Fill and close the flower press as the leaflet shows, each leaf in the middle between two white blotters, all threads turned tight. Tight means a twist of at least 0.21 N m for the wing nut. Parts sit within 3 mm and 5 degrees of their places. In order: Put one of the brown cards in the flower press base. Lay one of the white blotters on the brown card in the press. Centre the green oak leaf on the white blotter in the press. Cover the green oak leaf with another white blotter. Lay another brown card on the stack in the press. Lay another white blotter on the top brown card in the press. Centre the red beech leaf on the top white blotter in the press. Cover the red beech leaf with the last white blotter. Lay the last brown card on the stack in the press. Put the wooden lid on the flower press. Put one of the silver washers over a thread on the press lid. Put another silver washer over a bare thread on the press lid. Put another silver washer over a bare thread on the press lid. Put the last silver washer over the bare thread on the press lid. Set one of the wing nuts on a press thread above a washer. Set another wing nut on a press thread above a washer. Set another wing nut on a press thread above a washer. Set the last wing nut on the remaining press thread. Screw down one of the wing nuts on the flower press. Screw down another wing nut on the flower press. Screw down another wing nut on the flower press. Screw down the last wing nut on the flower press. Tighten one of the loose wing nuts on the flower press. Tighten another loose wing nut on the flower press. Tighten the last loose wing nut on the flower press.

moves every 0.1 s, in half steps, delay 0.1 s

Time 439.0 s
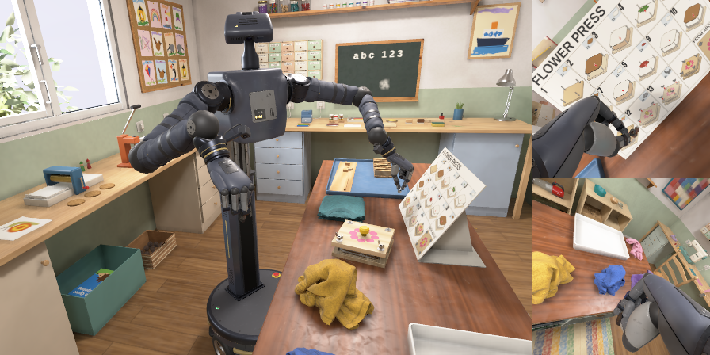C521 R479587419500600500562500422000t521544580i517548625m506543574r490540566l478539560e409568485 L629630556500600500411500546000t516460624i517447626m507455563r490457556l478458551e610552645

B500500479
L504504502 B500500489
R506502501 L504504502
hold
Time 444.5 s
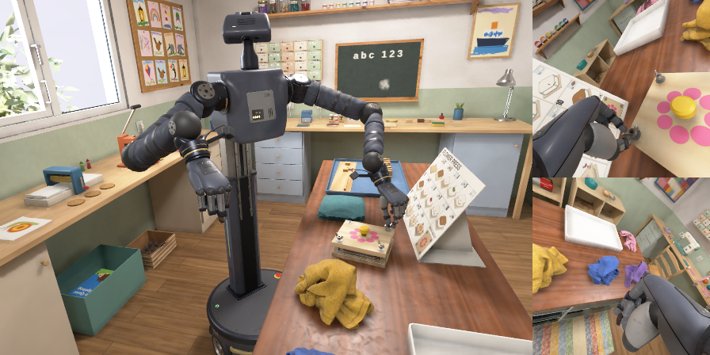C521 R470587419500600500558500419000t521544580i517548625m506543574r490540566l478539560e402568489 L601640504505600491457510590001t516465624i517441626m507455564r490457557l478459551e609565602

Lm500500505r500501504l500501504
Lr500500504l500500502
Lm499500502r500500502l500500502
Lm499500502r500500502
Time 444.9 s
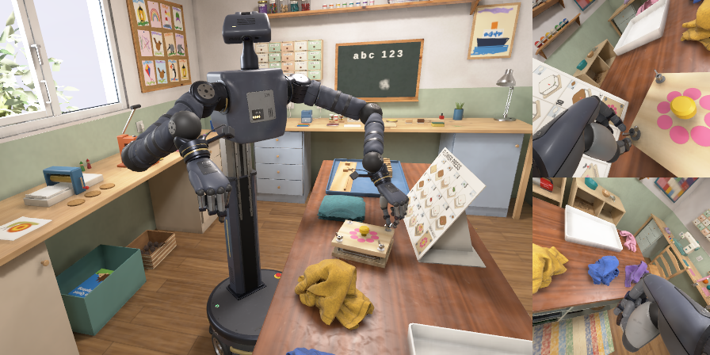C521 R470587419500600500558500419000t521544580i517548625m506543574r490540566l478539560e402568489 L601640504505600491457510590004t515467624i516439626m507456571r490459563l478460557e609565602

Lm500500502r500500502l500500502
L502500500m500500502r500500502
L502488500m500500502r500501501
L502474500r500501501l501501501
L500464500
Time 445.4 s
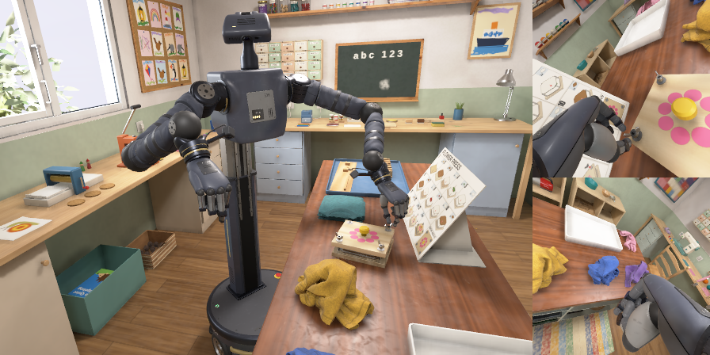C521 R470587419500600500558500419000t521544580i517548625m506543574r490540566l478539560e402568489 L601638504505600491457510590004t515467624i516439626m506457573r490460566l478460559e609565603

L502460500
L500454500
L500450500e512464503
L500460500e510470505
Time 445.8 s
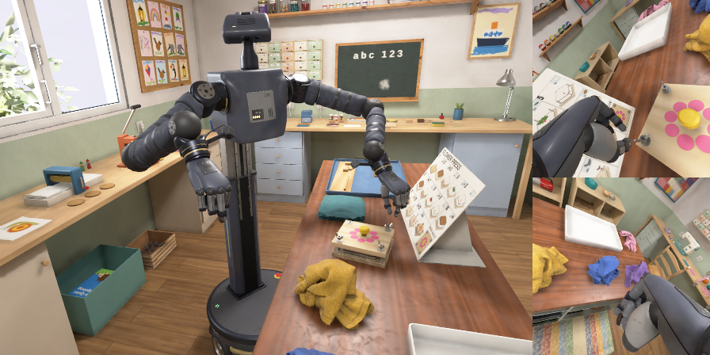C521 R470587419500600500558500419000t521544580i517548625m506543574r490540566l478539560e402568489 L601629503505599491457510590004t515467624i516439626m506457574r490460566l479461559e611561604

L502472500
L502486500
hold
hold
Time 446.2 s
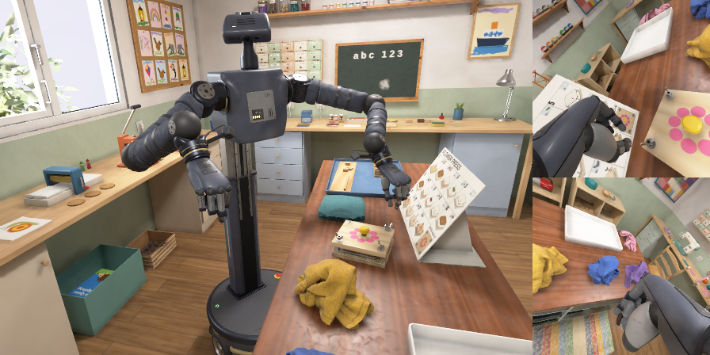C521 R470587419500600500558500419000t521544580i517548625m506543574r490540566l478539560e402568489 L602623504505600491457510590004t515467624i516439626m506457574r490460566l479461559e612557605

hold
B500500505
B500500515
B500500527
R506502503 L504504502 B500500538
B500500547
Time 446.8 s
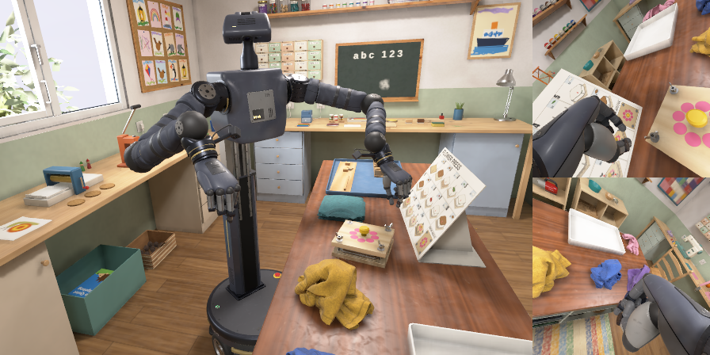C521 R477587419500600500561500421000t521544580i517548625m506543574r490540566l478539560e406568486 L605623508505600492454510588004t515467624i516439626m506457574r490460566l479461559e612557610

R506500503 L504504504 B500500556
R504500500 B500500564
B500500570
L502502502 B500500575
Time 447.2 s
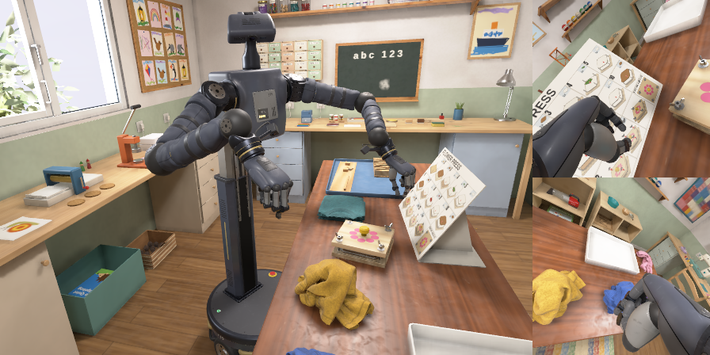C521 R507587421500600500573500432000t521544580i517548625m506543574r490540566l478539560e426569476 L619623531506600493440510580004t515467624i516439626m506457574r490460566l479461559e609557632

R502502502 B500500578
B500500580
B500500581
B500500580
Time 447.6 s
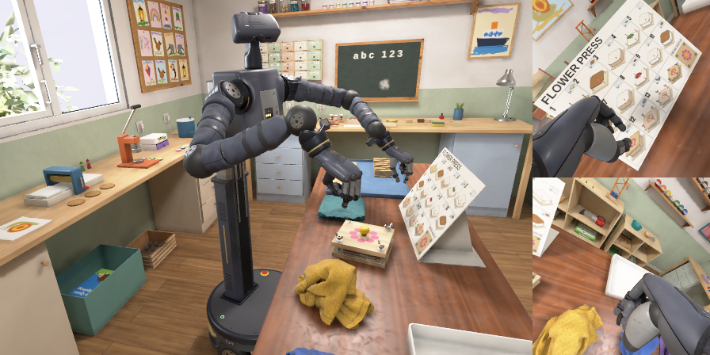C521 R548587433500600500587500450000t521544580i517548625m506543574r490540566l478539560e456569468 L631623565508600494424510564004t515467624i516439626m506457574r490460566l479461559e598557661

B500500577
B500500572
B500500567
R519512492 B500500560
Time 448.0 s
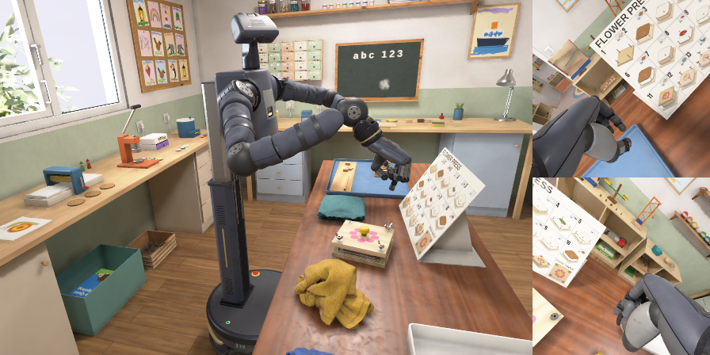C521 R582585455500600499596499471000t521544580i517548625m506543574r490540566l478539560e489569467 L633622602510599496411511545004t515467624i516439626m506457574r490460566l479461559e582557686

B500500552
B500500543
R494498499 L496498500 B500500533
B501500522
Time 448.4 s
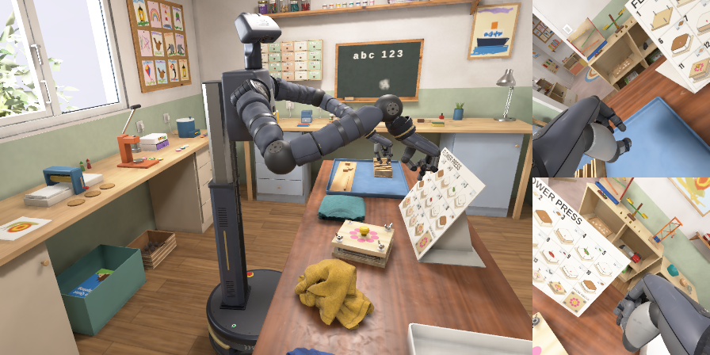C521 R607587473499600499599500487000t521544580i517548625m506543574r490540566l478539560e510569471 L634623626509600498405510530004t515467624i516439626m506457574r490460566l479461559e567557701

R492502495 L494500495 B501500511
R493502493 L497500494
hold
hold
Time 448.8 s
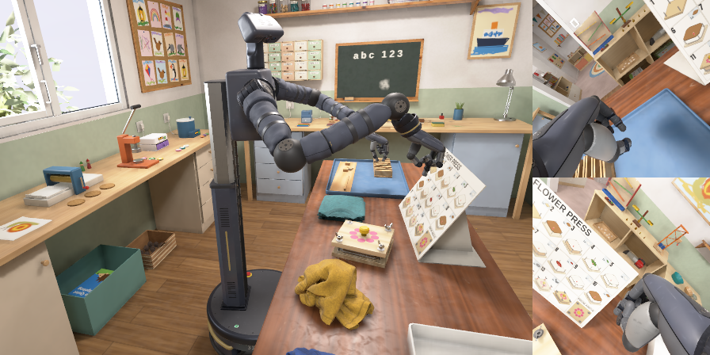C521 R612587478500600499600500491000t521544580i517548625m506543574r490540566l478539560e514568471 L633623632510600498404510526004t515467624i516439626m506457574r490460566l479461559e562557706

hold
hold
hold
R502504498
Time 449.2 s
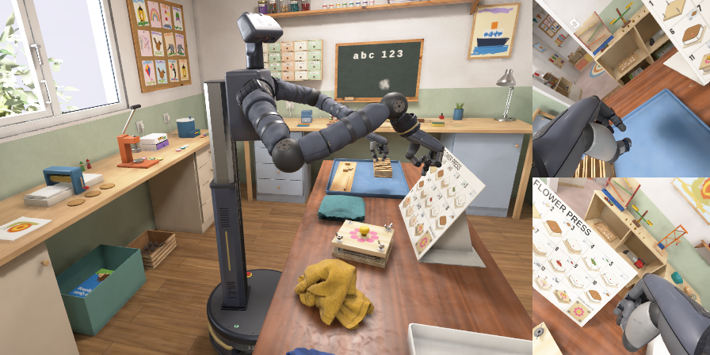C521 R611586478500600499600500491000t521544580i517548625m506543574r490540566l478539560e513568471 L632623632510600498404510526004t515467624i516439626m506457574r490460566l479461559e562557706

hold
hold
L494508523500502502500t500502500i499498500
L485512549500506502500t500511500i499490500
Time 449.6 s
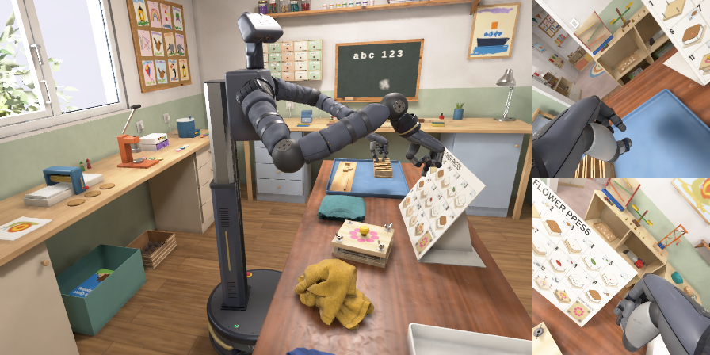C521 R611586477500600499600500491000t521544580i517548625m506543574r490540566l478539560e513568471 L632623632510600498404510526004t515467624i516439626m506457574r490460566l479461559e562557706

L478516576502508502500t500515500i499486500
L473518592502510504500i500488500
L468520599501510506500t500506500i500494500
L468520601501512506500e442466555
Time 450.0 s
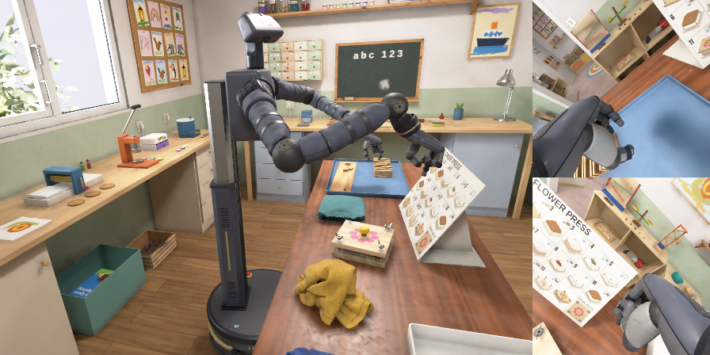C521 R611586478500600499600500491000t521544580i517548625m506543574r490540566l478539560e513568471 L628626647508600499405508531024t515480624i515426626m506456574r490460566l479461559e554554716

L468522599502512504500
L470520600502510504500
L470522602501510506500
L470522600501510506500
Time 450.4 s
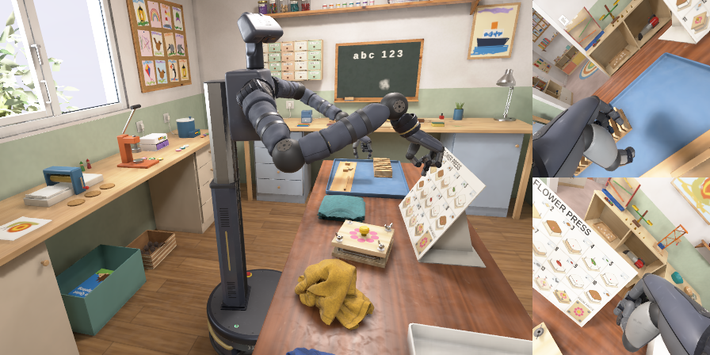C521 R611586478500600499600500491000t521544580i517548625m506543574r490540566l478539560e513569471 L620629668504600499408504539026t515482624i515425626m506456574r490460566l479461559e542549726

L473528590502510504500
L478536576502510504500
L485548555
L491554535500504502500
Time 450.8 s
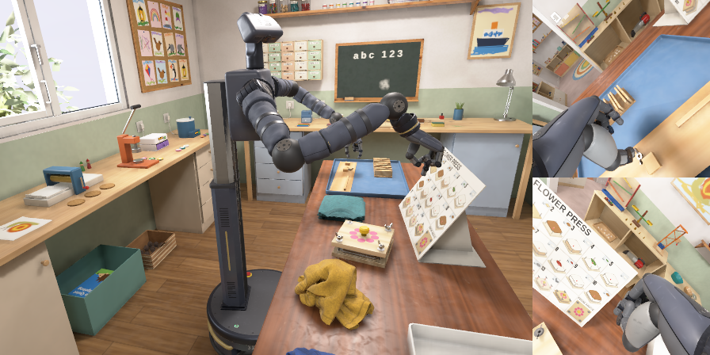C521 R611586478500600499600500491000t521544580i517548625m506543574r490540566l478539560e513568471 L614635688501600500411501546027t515482624i515425626m506456574r490460566l479461559e533546731

L494550516
L499540506
L502524502e511502495
hold
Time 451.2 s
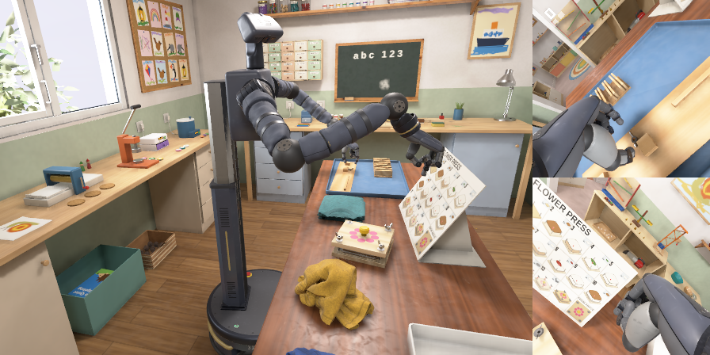C521 R611586478500600499600500491000t521544580i517548625m506543574r490540566l478539560e513568471 L613645693500600500412500547027t515482624i515425626m506456574r490460566l479461559e534549730

L502502500
hold
L500504500
L500514500502502500500
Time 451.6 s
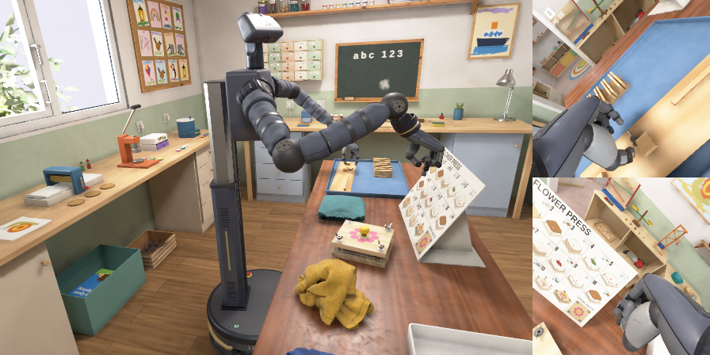C521 R611586478500600499600500491000t521544580i517548625m506543574r490540566l478539560e513568471 L613645693500600500412500547027t515482624i515425626m506456574r490460566l479461559e535548729

L502524500
L502530500
L502528498
L502524498
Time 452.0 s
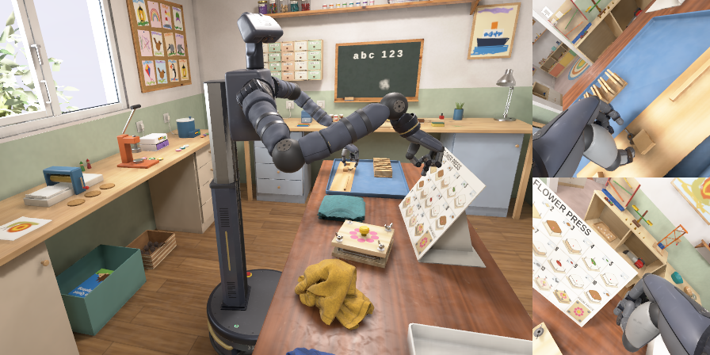C521 R611586478500600499600500491000t521544580i517548625m506543574r490540566l478539560e513568471 L612649693500600500412500548027t515482624i515425626m506456574r490460566l479461559e537550729

L502516500
L500510500
hold
hold
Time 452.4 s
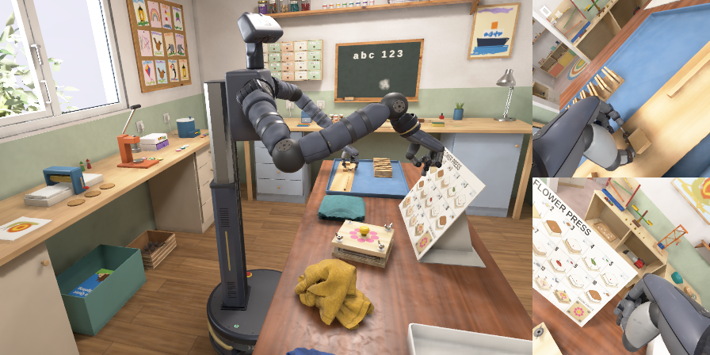C521 R611586478500600499600500491000t521544580i517548625m506543574r490540566l478539560e513568471 L612652693500600501412500548027t515482624i515425626m506456574r490460566l479461559e538552728

hold
Lt500491500i500509500
Lt500497500i500503500
Lt501492499i501508499m500500498r500500498l500499498
Lt501493499i501507498m500500497r500500497l500500497
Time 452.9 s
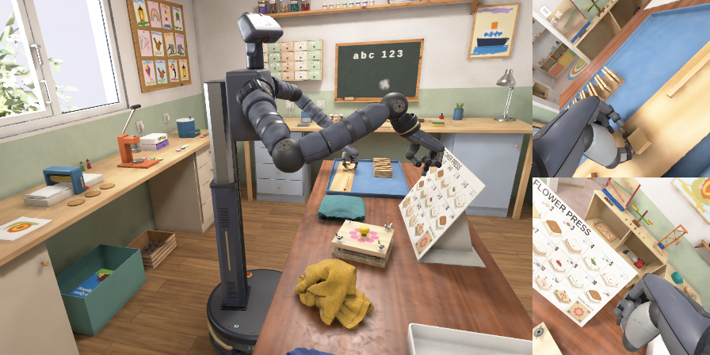C521 R611586478500600499600500491000t521544580i517548625m506543574r490540566l478539560e513568471 L612652693500600501412500548019t514477624i515430626m506457574r490460566l479461559e538552728

Lt501495499i500504499m500500497r500500497
Lm500500497r500500497l500500498
Lm500500497l500499498
Lr500499498
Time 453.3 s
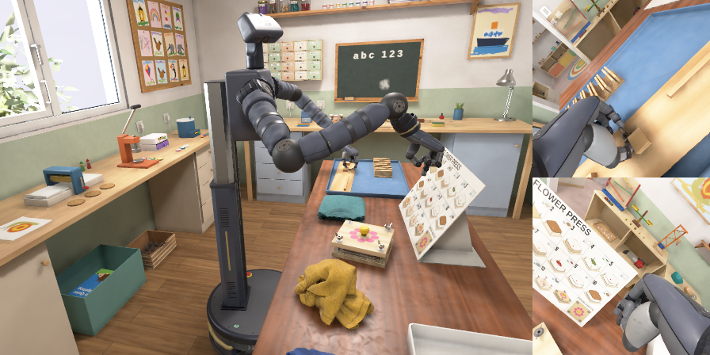C521 R611586478500600499600500491000t521544580i517548625m506543574r490540566l478539560e513568471 L612652693500600501412500548017t515476624i515431625m506456570r490460563l479461556e538552728

L502500500
L502494500
L502488498
L502486500
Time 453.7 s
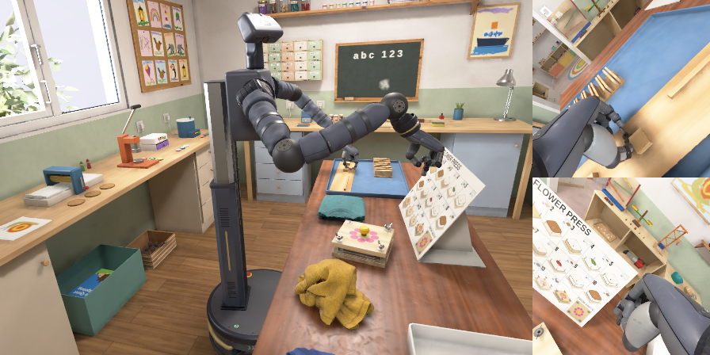C521 R611586478500600499600500491000t521544580i517548625m506543574r490540566l478539560e513569471 L613651693500600500412500548017t515476624i515431625m506457568r490459561l479460555e537552728

L500486500
L502482500
L502472500
L502458498
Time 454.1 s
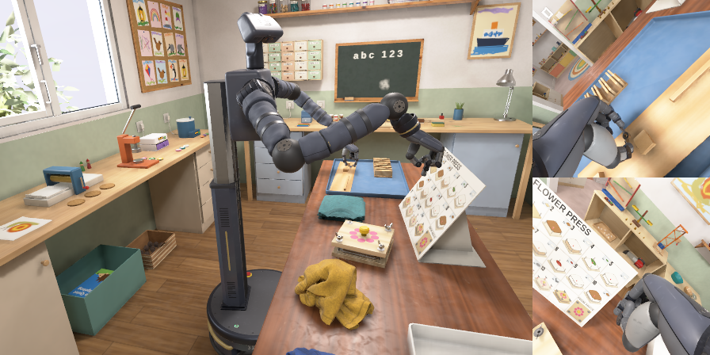C521 R611586478500600499600500491000t521544580i517548625m506543574r490540566l478539560e513568471 L613647693500600501412500548017t515476624i515431625m506457568r490459561l479460555e536550729

L500456498
L500464498
L502478500
L502492500t499497500
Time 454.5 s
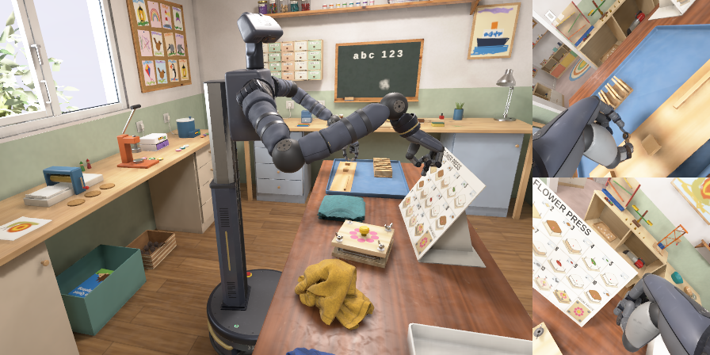C521 R611586478500600499600500491000t521544580i517548625m506543574r490540566l478539560e513568471 L612638693500600501412500548017t515476624i515431625m506457568r490459561l479460555e532546731

hold
hold
hold
hold
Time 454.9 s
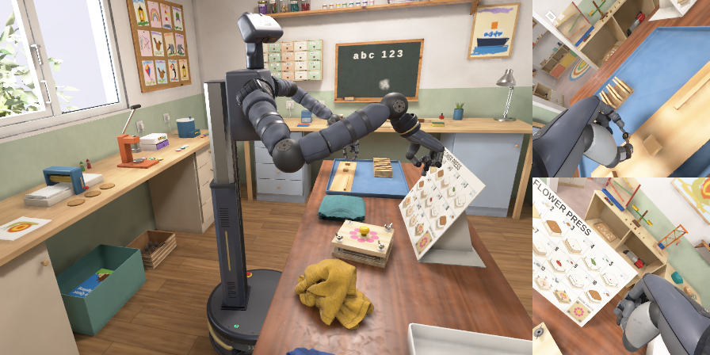C521 R611586478500600499600500491000t521544580i517548625m506543574r490540566l478539560e513568471 L612638693500600501412500548017t514476624i515431625m506457568r490459561l479460555e532546731

hold
L502504496
hold
L502502498
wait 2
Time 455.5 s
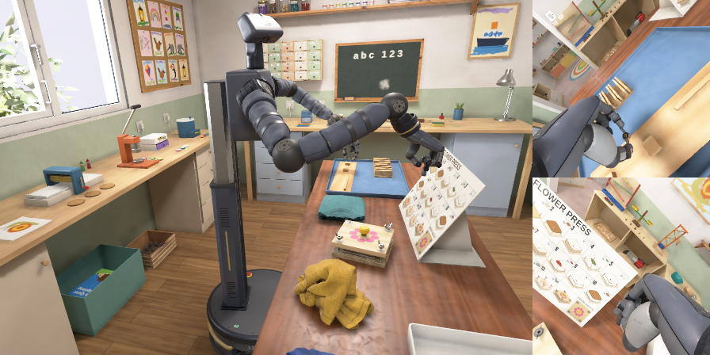C521 R611586478500600499600500491000t521544580i517548625m506543574r490540566l478539560e513568471 L613638693500600501412500548017t514476624i515431625m506457568r490459561l479460555e532546731

L488496481500490502500
L472488461500482502500
L461478446502476500500
L456474437502470500500
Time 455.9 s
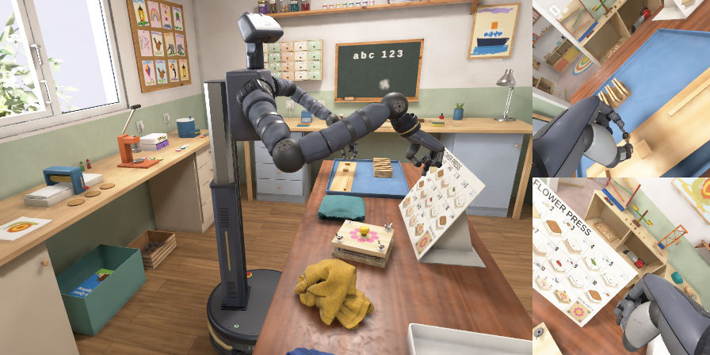C521 R611586478500600499600500491000t521544580i517548625m506543574r490540566l478539560e513568471 L608636688499600501409499540017t514476624i515431625m506457568r490459561l479460555e530545732

L452470431500466500500t501495499i501505499
L447468424500464500500t501494499m500500499r499499499l500500499
L445468424500462500500i501506499r499499498
L449470427500464502500t501493499i501507499m500499498l500499498
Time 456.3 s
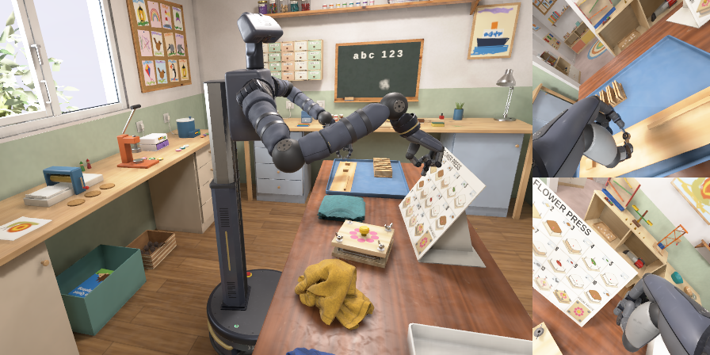C521 R611586478500600499600500491000t521544580i517548625m506543574r490540566l478539560e513568471 L597628673499600501401499516017t514475624i516431625m506457568r490459560l478460554e527546733

L458476438500470502500m500499498r500499498
L468484455500478502500m500499498
L481492472502486502500i500507499
L493498487t501496499i500503499m500500499r500500499
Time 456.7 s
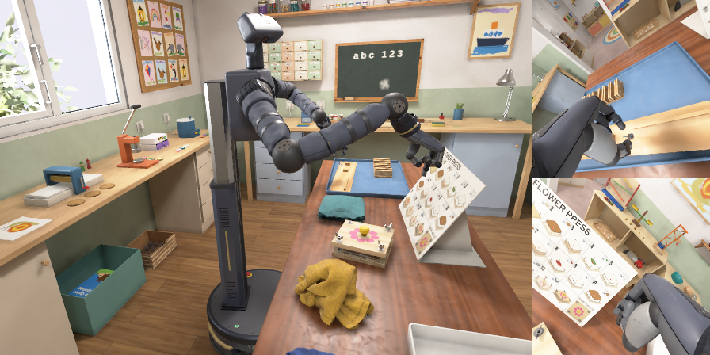C521 R611586477500600499600500491000t521544580i517548625m506543574r490540566l478539560e513568471 L588623661499600500400499496009t515470623i516437624m506455565r490458558l478459553e532549731

Lt500502501i499497501m500501508r500502507l501502506
Lt500501501i499498501m500501509
Lt500502501i499498501m500500508r500501506l500501505
Lt500497500i500502500m500500502l500500502
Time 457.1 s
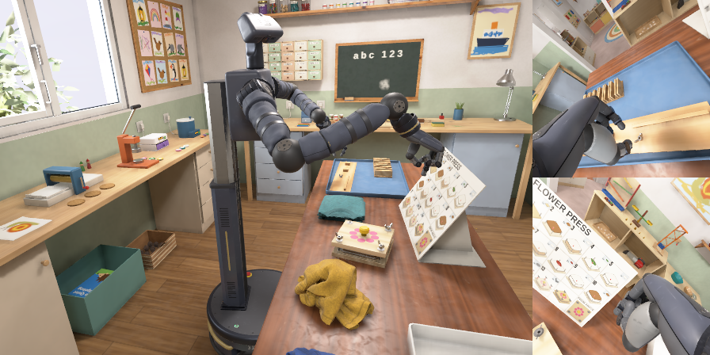C521 R611586478500600499600500491000t521544580i517548625m506543574r490540566l478539560e513568471 L588623660498600501400498495009t515470624i515436625m506457573r490460564l479461558e534550730

Lt500501500i499500500m500500501r500500501
L502506500500498500500t500498500i500503500
L507520511500488500500t500498500
L514536521500476498500t500493499i501506499m500500497r500500497l500500498
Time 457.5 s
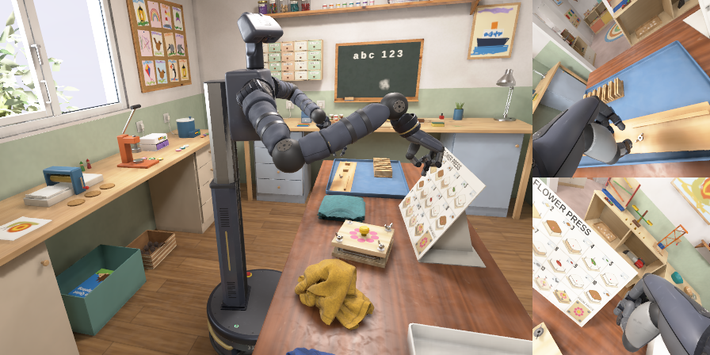C521 R611586478500600499600500491000t521544580i517548625m506543574r490540566l478539560e513568471 L588623661498600501400498494007t515469624i515437625m506457574r490460566l479461559e534550730

L517554528500470498500t499500500i500501500m499500500r500500501l501500500
L517564528500470498500t500496499i501504499m500500499r500500499l500500499
L514568521500476498500t500501500i499500500m500500502r500500501l500500501
L511566515500482498500t500496499i500504499m500500499r500500499l500500499
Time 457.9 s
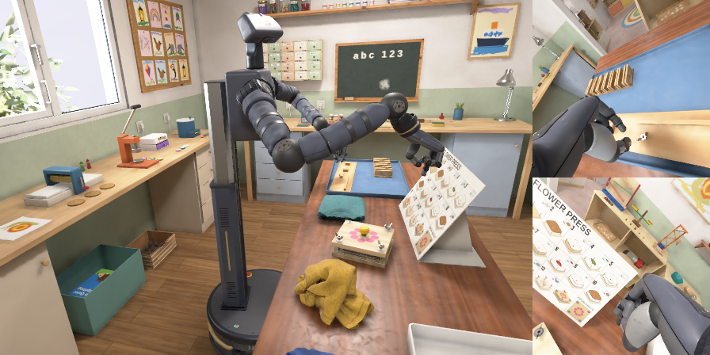C521 R611586478500600499600500491000t521544580i517548625m506543574r490540566l478539560e513568471 L591635666499600501404499473001t515465623i516442625m506457573r490460565l479461559e536555728

L505556509t500503501i500497501m500500501r500500501l500500501
L502542502500496500500
L502524500
hold
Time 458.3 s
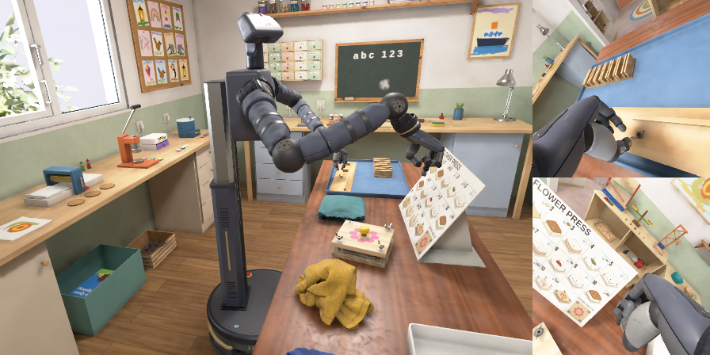C521 R611586478500600499600500491000t521544580i517548625m506543574r490540566l478539560e513568471 L592645668500600500406500467004t515467624i516440625m506457574r490460566l478461559e538561725

hold
hold
L500514500
L500524502e504502496
L500530500498500500500e507504495
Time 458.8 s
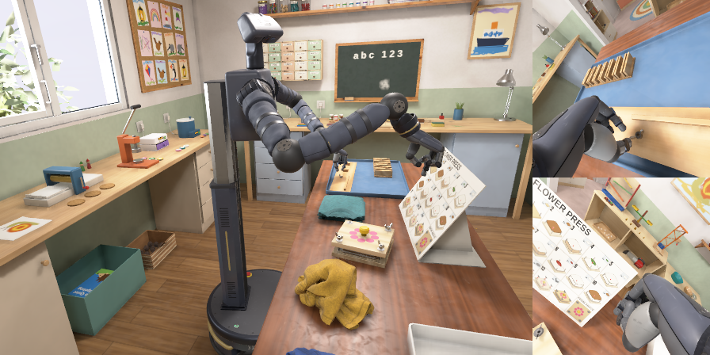C521 R611586478500600499600500491000t521544580i517548625m506543574r490540566l478539560e513568471 L592646668500600500406500467004t515467624i516439625m506457574r490460566l478461559e538561725

L502528500
L502524500
L500516498
L500510498
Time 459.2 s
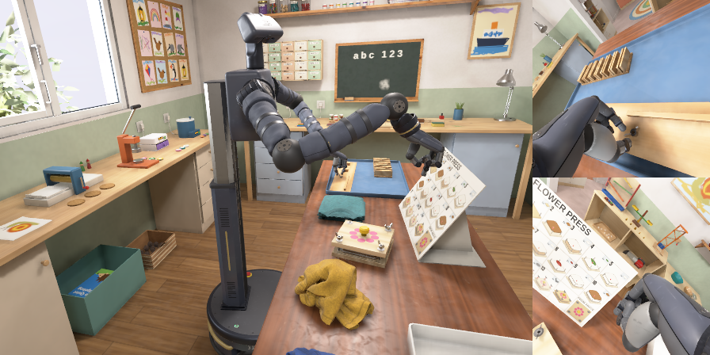C521 R611586478500600499600500491000t521544580i517548625m506543574r490540566l478539560e513569471 L592651668500600499406500467004t515467624i516439625m506457574r490460566l478461559e539563723

hold
hold
L502502500t500496500i500504500
Lt500495500
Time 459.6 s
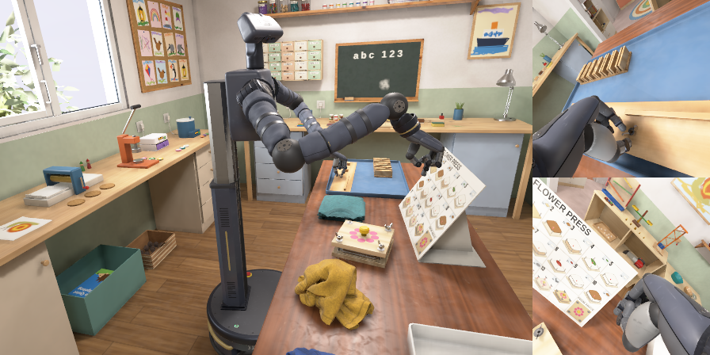C521 R611586478500600499600500491000t521544580i517548625m506543574r490540566l478539560e513569471 L592652668500600500406500467004t515467624i516439625m506457574r490460566l478461559e539564723

Lt500495500i500505500
Lt500496500i501505500
Lt500496500i501505500
Lt500496500i501505500
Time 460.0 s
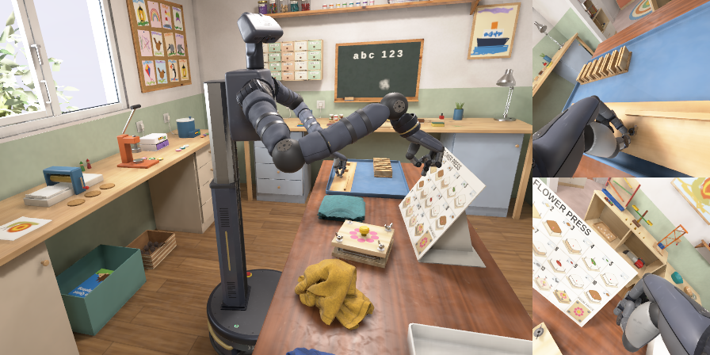C521 R611586478500600499600500491000t521544580i517548625m506543574r490540566l478539560e513569471 L592652668500600499406500467000t515461624i517445626m506457574r490460566l478461559e539564723

Lt500498499i500503499
Lt501494497i501507497m500500498r500500499l501500499
Lt501489495i501511495m500500497r500500497l501500497
Lm500500497
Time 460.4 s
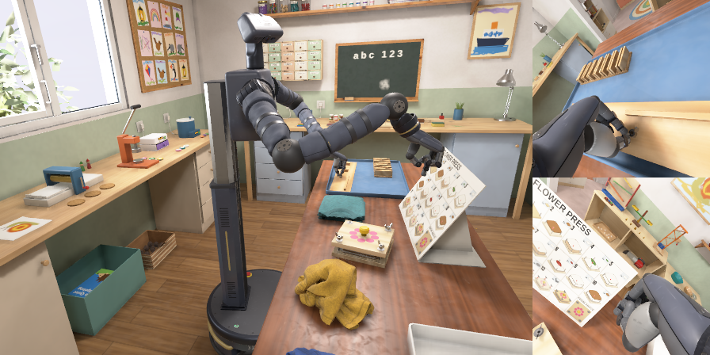C521 R611586478500600499600500491000t521544580i517548625m506543574r490540566l478539560e513569471 L592652668500600500406500467000t515461624i517447625m506457573r490460565l479461559e539564723

Li502510496m500500497r500500497l501500497
Lt501490497m500500497r500500497
Lm500500497l501499498
Lm500500497r500500497l500500498
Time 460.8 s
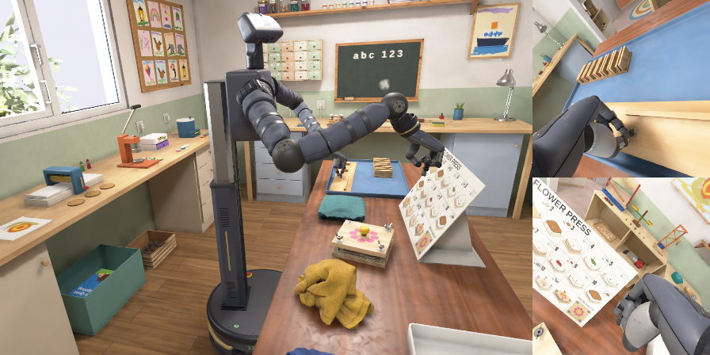C521 R611586478500600499600500491000t521544580i517548625m506543574r490540566l478539560e513569471 L592652668500600500406500467000t515460624i517447625m506457569r490460561l479461555e539564723

hold
L502496500m500500497r500499497l500500498
L502490500
L502486500
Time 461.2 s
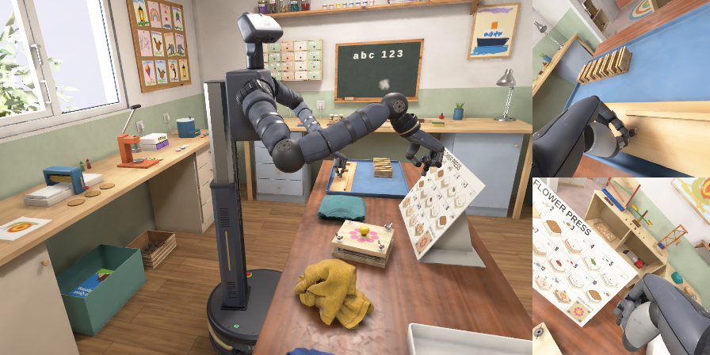C521 R611586478500600499600500491000t521544580i517548625m506543574r490540566l478539560e513569471 L592651668500600499406500467000t515460624i517447625m506456565r490459558l479460553e539563723

L500486498t502490496m500499498r500499499l500499499
L500484498
L500478498
L502466500r499499499l500499499
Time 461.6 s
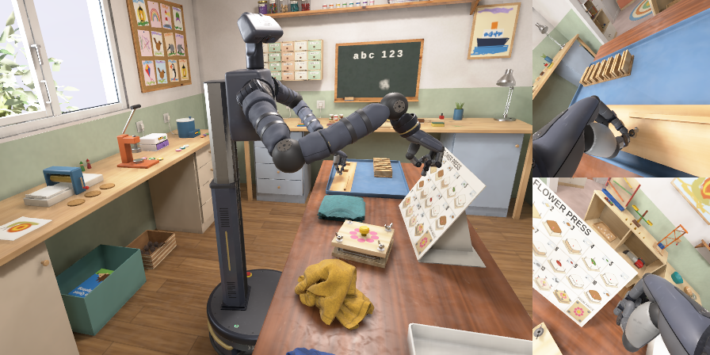C521 R611586478500600499600500491000t521544580i517548625m506543574r490540566l478539560e513569471 L592647668500600500406500467000t515460624i517447625m506455563r490458557l479459552e538562724

L502456500
L502460500
L500470500
L502484498
